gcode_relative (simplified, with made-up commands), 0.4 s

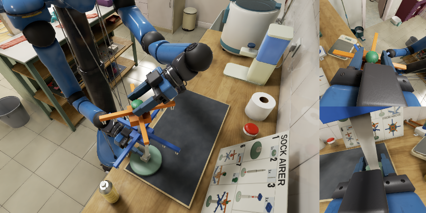R 642 -142 1142, 92 29 -26, 30 -95 0, 47. L 642 -147 1434, -33 -78 -53, -92 39 0, 53. Base. Camera 946 -328 1832, -48 44 -76, 68 73 0

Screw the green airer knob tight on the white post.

T1 G91 G1 X-21.0 Y-6.6 Z5.8 A0.2 B-0.3 C0.0 S46.8
T2 G91 G1 X8.1 Y19.1 Z13.3 A-0.8 B0.1 C0.0 S53.0
